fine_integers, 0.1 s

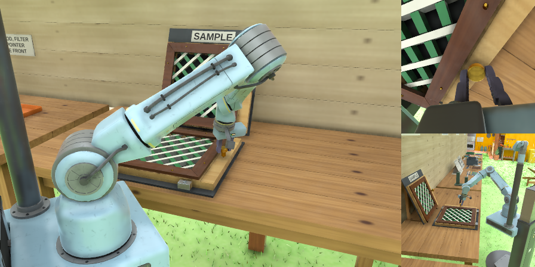R 523 233 68, 3 24 -97, 99 -12 0, 29. Base. Camera -24 -606 524, 45 81 -37, 87 -49 0
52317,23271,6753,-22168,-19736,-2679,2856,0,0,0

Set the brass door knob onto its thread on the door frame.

52233,23209,6484,-22170,-19731,-2683,4,-10,11,5
